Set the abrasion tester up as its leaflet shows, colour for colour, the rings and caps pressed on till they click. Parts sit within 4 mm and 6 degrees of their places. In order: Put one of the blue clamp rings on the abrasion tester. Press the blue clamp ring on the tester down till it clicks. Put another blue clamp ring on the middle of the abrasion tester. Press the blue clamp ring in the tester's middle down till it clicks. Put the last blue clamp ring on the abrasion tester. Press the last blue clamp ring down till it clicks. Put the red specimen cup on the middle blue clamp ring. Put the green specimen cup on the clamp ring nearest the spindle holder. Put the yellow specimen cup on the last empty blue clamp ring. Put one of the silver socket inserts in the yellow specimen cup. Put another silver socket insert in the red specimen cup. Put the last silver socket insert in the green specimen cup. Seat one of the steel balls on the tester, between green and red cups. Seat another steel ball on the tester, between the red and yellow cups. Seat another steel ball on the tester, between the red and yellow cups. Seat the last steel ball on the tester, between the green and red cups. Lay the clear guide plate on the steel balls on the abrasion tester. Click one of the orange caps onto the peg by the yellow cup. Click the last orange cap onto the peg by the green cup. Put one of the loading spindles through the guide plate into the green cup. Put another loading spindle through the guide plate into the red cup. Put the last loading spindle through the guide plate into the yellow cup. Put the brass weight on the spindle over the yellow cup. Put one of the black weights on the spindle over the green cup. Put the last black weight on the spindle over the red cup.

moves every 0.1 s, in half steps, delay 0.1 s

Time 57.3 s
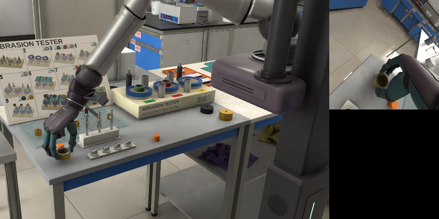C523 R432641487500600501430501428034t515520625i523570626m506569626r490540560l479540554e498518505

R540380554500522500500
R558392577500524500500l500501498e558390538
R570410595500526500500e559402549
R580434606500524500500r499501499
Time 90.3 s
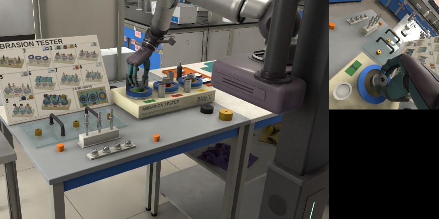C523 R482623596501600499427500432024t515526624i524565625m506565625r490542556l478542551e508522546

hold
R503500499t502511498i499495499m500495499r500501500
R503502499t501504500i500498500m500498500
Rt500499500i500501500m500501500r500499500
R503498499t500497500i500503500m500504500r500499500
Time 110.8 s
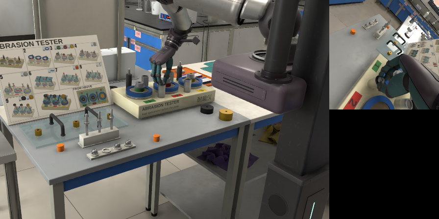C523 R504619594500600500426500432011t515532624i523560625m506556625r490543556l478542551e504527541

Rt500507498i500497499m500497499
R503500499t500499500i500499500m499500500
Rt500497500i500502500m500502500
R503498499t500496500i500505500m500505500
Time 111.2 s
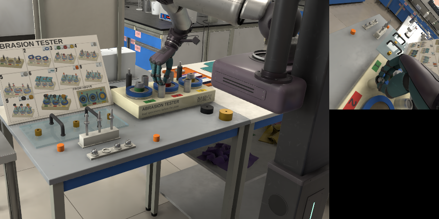C523 R504619594500600500426500432013t515531624i524560625m505556625r490543556l478542551e504527541

R503488499500498500500t500491500i500512500m500515500r500499502l500499501
R501466498500494500500t500489500i500516501m500520500r500496504l501498505
R497452481500484500500t500492500i500509500m501514500r500499505l500499504
R487448455500470500500i500503500m501505500r500499503l501498504
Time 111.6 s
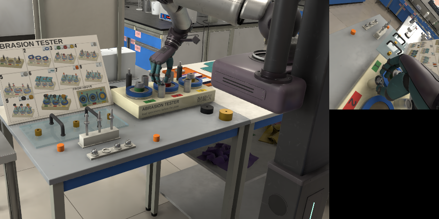C523 R504617594500600500427500431038t515521624i524574625m506573625r490541559l478540554e504525540

R478466425500458500500m500499500r500501504l501499504
R471492405500452500500l501499504e475492422
R470516393500448500500r500501503e473508416
R467530390500448500500r500500502e474516415
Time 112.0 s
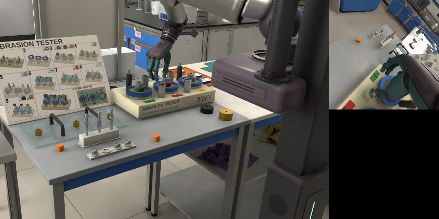C523 R501613583500600500443500418041t515519624i524574625m506575625r490541563l479539558e501522529

R468534388500448500500e477514412
R466536387500448500500r500499501l500500501e480516411
R466536387500448500500r500499501e483520412
R466536387500446500500
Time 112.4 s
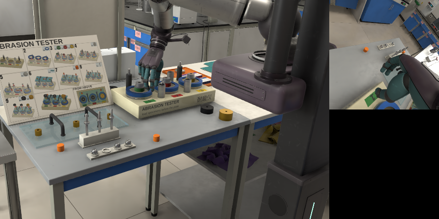C523 R496617568500600500465500406041t515519624i524574625m506574625r490541565l479539559e498524519

R467536385498446499500
R467536385500446500500
R466538387500448500500
R466538387500448500500
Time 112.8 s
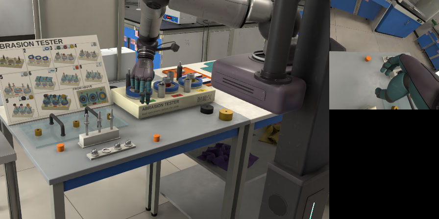C523 R490623551500600500493500400041t515519624i524574625m506574625r490540566l479539560e497526505

R466536387499448502500
R466536387500448500500e509524413
R468536388500448500500e511530413
R469536391500448500500
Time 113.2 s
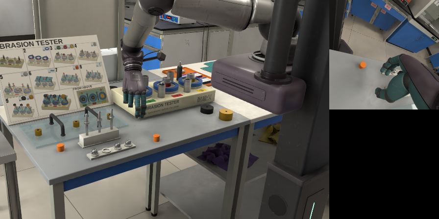C523 R483630532500600501524501403041t515519624i524574625m506574625r490540566l479539560e498530487

R471532400500452500500
R476528414500460500500
R482520436499470502500
hold
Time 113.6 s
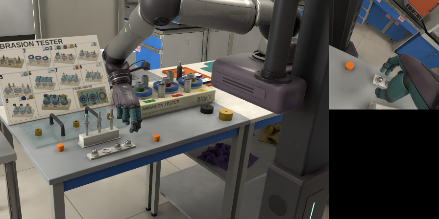C523 R479634518500600501546500411041t515519624i524574625m506574625r490540566l479539560e499533479

R497504481
hold
hold
hold
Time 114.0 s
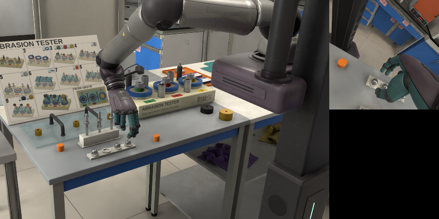C523 R477636513499600500552500415041t515519624i524574625m506574625r490540566l479539560e500534476

hold
R503514499t500505500i500496500m500496500
R501530498499500497500
R501544498t500505500i500496500m500496500
R501544498t500504500i500496500m501496500
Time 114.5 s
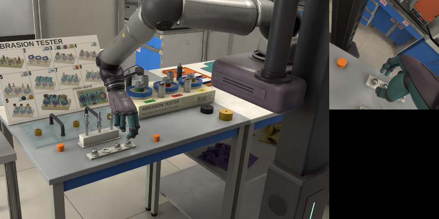C523 R477639513500600500552500415033t515523624i524571625m506571625r490540566l479539560e500536477

R503538499t500504500i500496500m501496500
R503526499t500504500i500496500m500496500
Rt500504500i500496500m500496500
R502506501t500504500i500496500m500496500
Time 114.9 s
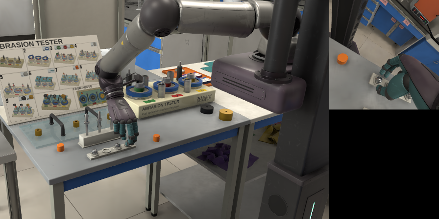C523 R477644513501600500553499415025t515527624i524567625m507567625r490540566l479539560e499539478

Rt500504500i500496500m500496500
Rt500504500i500496500m500496500
Rt500504500i500496500m500496500
Rt499500500i500501500m500496500
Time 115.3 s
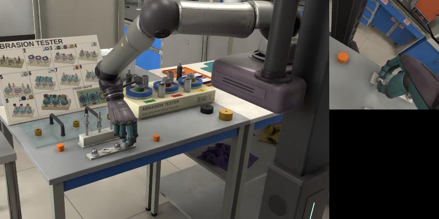C523 R477645513501600500552499415015t515531625i524562625m506561625r490540566l479539560e499540479

Rt500499500i500501500m500498501
R504500500t501506498i499497499m500499499l500500499
Rt501511497i499494499m500497498r500500497l501500497
Rt501510498
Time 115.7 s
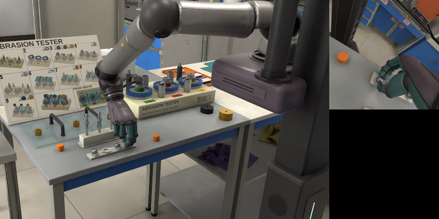C523 R477645513501600500552499415014t515532624i524562625m507560626r490540566l479539560e499540479

R504496500t501509498i499494498m499496498r500500497l501501497
R504480502500504500500i499492497m499495498r500500497l501500497
R504464506500508500500t502509497i499491497m500497499l501500498
R515448526500520500500t502510497i499490497r500500497l500500498
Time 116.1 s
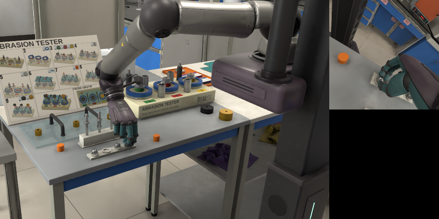C523 R477645513501600500552499415010t514535624i524563626m506557623r490540562l479539556e499540478

R529444549502532501500t503510497r500500497l500500498
R544450575500544500500e492466538
R554460593500548500500t503511496m500498499r500501498l500501498
R559466601500550500500
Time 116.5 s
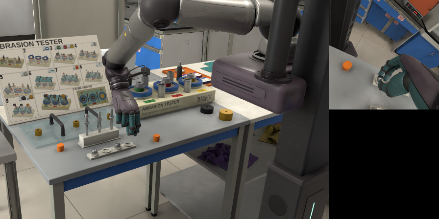C523 R480637519501600500540500408009t514535624i525562625m506556623r491540559l479539553e499533481

R560470604500552500500i497490497
R559470606500552500500t503511497i497489497r499501499l500501499
R561472607500552500500
R561472607500552500500t504512497r499501499l500501499e494490589
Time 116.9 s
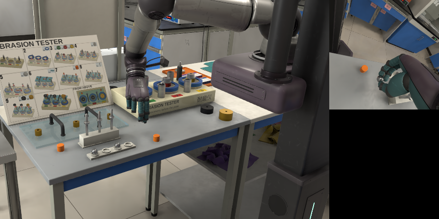C523 R489632535501600500513499401008t514536623i524562626m506555623r490541557l479540552e497530492

R561472607502550501500r500501499e498492591
R561472607502552501500t504512496e502494592
R561472607502552501500e505492594
R563472606500552500500e509494595
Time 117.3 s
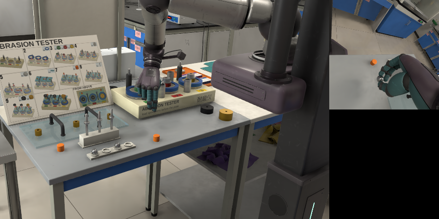C523 R498628551500600500486500401008t515536624i524562626m506555623r490542556l478541551e496528507

R561472607500552500500
R562472605500550500500
R561472607500550500500
R561472607502552501500
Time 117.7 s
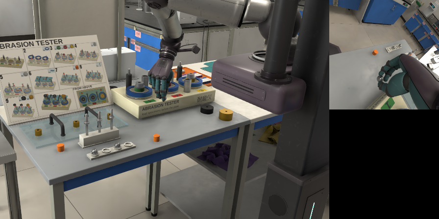C523 R507624568500600500459500409008t515536624i524563626m506555623r490542556l478541551e498527522

R561472607500552500500i498488496m500499500r500501500
R561472607500552500500e535496591
R563472608500552500500e538498588
R563472608503552499500e542498585
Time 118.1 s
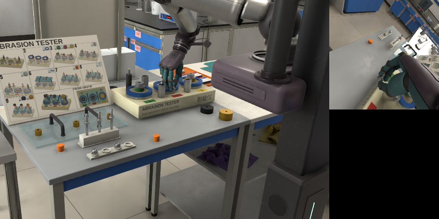C523 R517619586500600499433500426008t515536624i524562626m506555623r490543556l478541551e504526541

R562472605503552499500e545496583
R562472605502550501500e548494580
R559476601500550500500e548500575
R551494585500544500500
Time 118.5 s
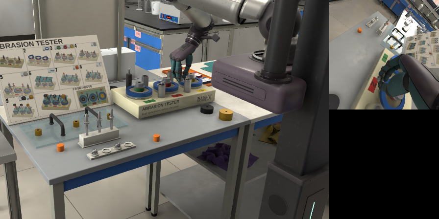C523 R526615603500600500416500447008t515536624i524562626m506555623r490543556l478541551e512525553

R539514567500538500500
R525528539
R514532519502514501500
R506524507
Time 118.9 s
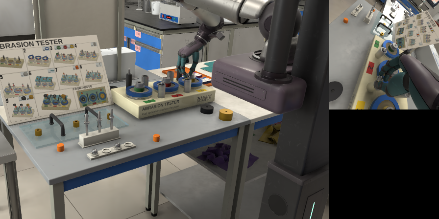C523 R531616612501600499407500463008t515536624i524562626m506555623r490543556l478541551e516527559

hold
hold
R503502499
hold
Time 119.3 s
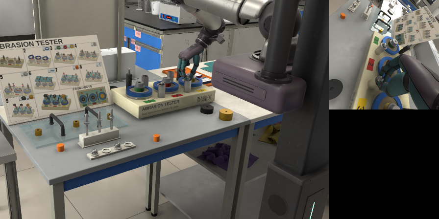C523 R532619614500600500406500465008t515535624i524562626m506555623r490543556l478541551e516528560

hold
R503498499t502506498i499494498
Rt501500500i500500501
R503496499t500498500i500502500m500502500
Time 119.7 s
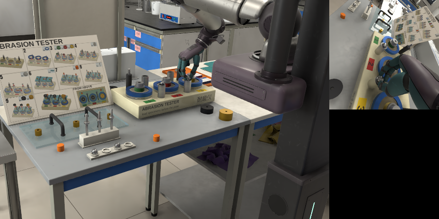C523 R532619614500600500406500465008t515535624i524562626m506554623r490543556l478541551e516529560

R501494498t500496500i500504500m500505500
R502478496500498500500t500490500i500510499m500514501r500499502l500499501
R498462490500492500500t500486500i500512499m500518502r500500504l501497503
R485458470500480500500t500489500i500508499r500499504l500498505
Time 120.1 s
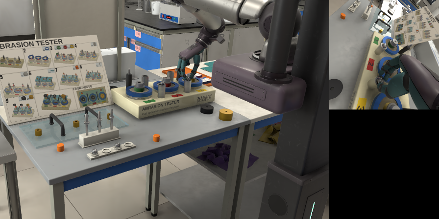C523 R532618613500600500406500465019t514530624i524567626m506560623r490543557l478541551e516528560

R470466443500468500500i500503500r500497504
R454484419500458500500r500497504l500500502
R446500403500452500500i500499500r500498504l501500502e453498427
R440512396500450500500r500500502
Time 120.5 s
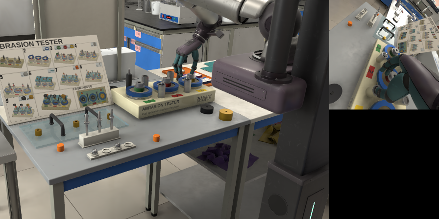C523 R527613605500600500414501450040t514519624i524575626m506574625r490540563l478539556e511524551

R441518394498450499500r500500502l501500502
R441520394498450499500l500500502
R441520394497450501500r500501502
R441520394499450502500e463506408
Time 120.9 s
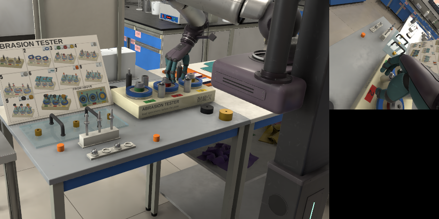C523 R519615591501600500428501431040t514519624i524574625m506574625r490539565l479539558e505524541

R441520394499450502500l500500501
R442520392500450500500
R442520392500450500500
R443520395498450499500
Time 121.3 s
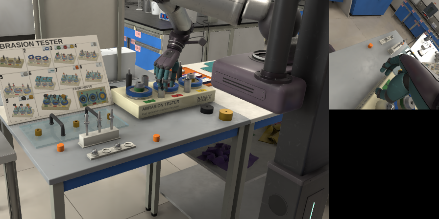C523 R508619573500600500451500413040t514519624i524574625m506574625r490540566l479539560e499525523

R443520395498450499500e485510404
R443520395498450499500
R441520394500450500500
R441520394499450502500
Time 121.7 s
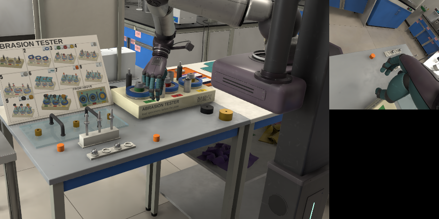C523 R499622559501600500473500404040t514519624i524574625m506574625r490540566l479539560e497525512

R441520394499450502500
R442520392499450502500e505512408
R441520394500450500500
R442520392500450500500
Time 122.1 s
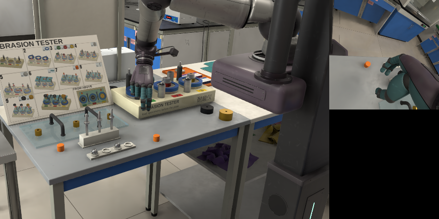C523 R490625542500600500500500400040t514519624i524574625m506574625r490540566l479539560e497526498

R441520394500450500500
R441520394499450502500
R443520395499450502500
R444520397499452502500
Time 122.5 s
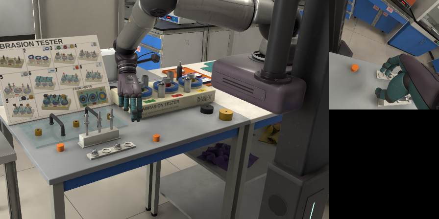C523 R480629526501600500527500404040t514519624i524574625m506574625r490540566l479539560e498529485

R448520404500454500500e512530446
R458526421500462500500
R471532442500468500500
R483526464
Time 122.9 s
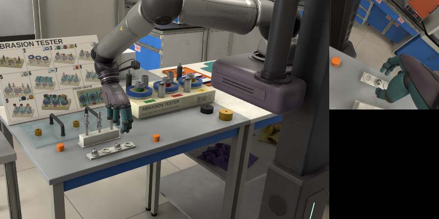C523 R471633510501600500551500414040t514519624i524574625m506574625r490540566l479539560e500534476

R493514482499488502500
R499504493
hold
hold
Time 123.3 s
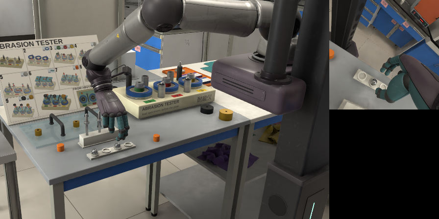C523 R469636507500600500557500418040t514519624i524574625m506574625r490540566l479539560e501535475

R502516501t501505500i500495500m500496500
R502532501
R502544501i500495500m500496500
R502546501t500504500i500495500m500496500
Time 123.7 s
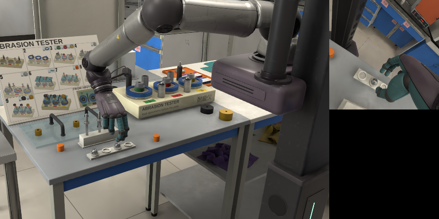C523 R469638507500600500557500418032t515523624i524570625m506571625r490540566l479539560e500538476

R503538499i500495500m500496500
R504528500t500503500i500495500m500496500
R504516500t500504500i500495500m500496500
Ri500495500m500496500
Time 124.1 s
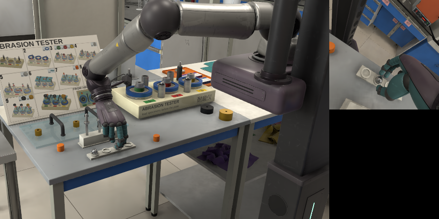C523 R469644507500600500557500418024t515526624i524564625m506566625r490540566l479539560e499541477

Rt500504500i500495500m500496500
Rt500504500i500495500m500496500
Rt500504500m500496500
Rt500499500i499500499m500496500
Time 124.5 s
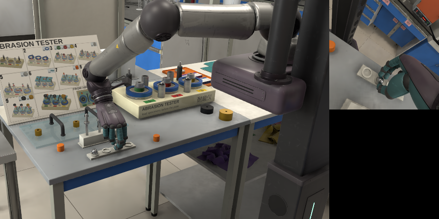C523 R469645507500600500557500418015t515530624i524560626m506561625r490540566l479539560e499542477

Rt500502500i499497499m501500500
Rt501507498i499495499m500498499r500500499l500500499
R502498501t501513497i499492498m500495498r500500497l501500497
R502482501500504500500t501515496i498490497m499494497
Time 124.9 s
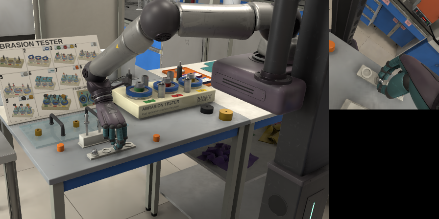C523 R469645507500600500557500418015t515530625i524560626m507561625r490540566l478539559e499542477

R503462503500508500500t502513496m499494497r500500497l501501497
R506430511500520500500t503513496i498488496m500496498r500500497l501501497
R511408524500532500500t504513496m500498500
R519400547500542500500i497487496r500500497l500500498e503430514
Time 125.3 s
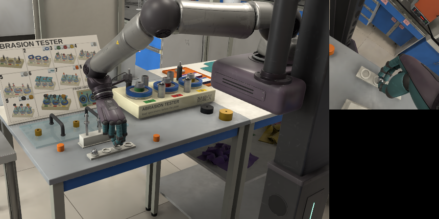C523 R469639508500600500552500415009t513533624i525559626m506556623r490540562l479540555e500535477

R528406571498550499500
R535422596500552500500r500500497l500500498
R542440610498554499500
R544458619500552500500
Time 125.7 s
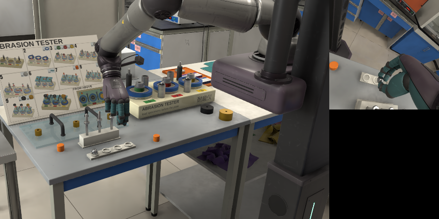C523 R473625519500600500529500404009t513533624i524559627m506556624r491540559l479540553e499526483

R545472624500552500500t505513496i498487495r499501498l500501499
R548480627500552500500e487494590
R548484627500554500500e489500596
R548484627500554500500e493502597
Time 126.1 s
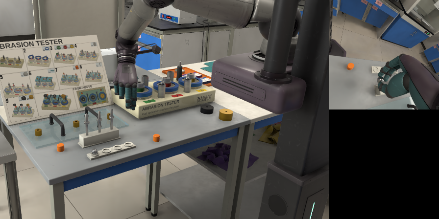C523 R480621538500600499501499400009t514533624i525559626m506555624r490541557l479541552e497523497

R548484627501554498500r500502499l500501499e497504599
R547484629502552501500
R549486628502552501500t505511497m500501500
R549486628502552501500t505509498i497489496m500502501
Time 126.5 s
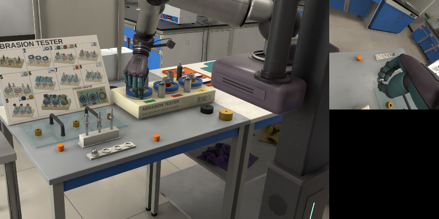C523 R486618558500600499473499404009t514533624i525559626m506555624r490543556l478542551e497524512

R549484628500552500500
R547484629500554500500t504506499i498491497m501500500
R547484629500554500500t503506498i498492497l500500501e525508600
R548486627500554500500r500500501
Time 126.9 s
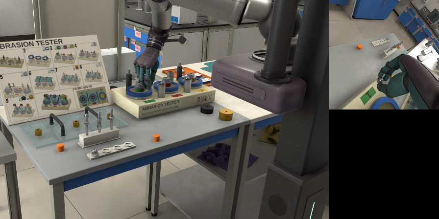C523 R493617575500600499450499413011t515531625i524559626m506557624r490543556l478542551e499524525

R548486627502552501500m499500500
R548484627502552501500i499493498l501499501
R549484628502552501500
R549484628500554500500
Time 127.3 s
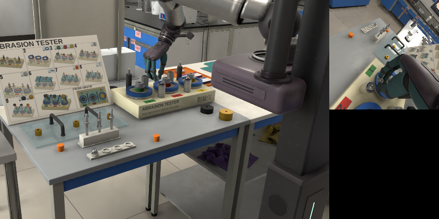C523 R499615595500600499428500431012t515530624i524558626m506557624r490543557l478541552e504525540

R548484627500554500500
R548486627500554500500t502509498i498492497
R548486627502552501500t502510498i498491497m500499500l500501500e550516576
R547492625502552501500t502512497m500498499r500500499l500501499
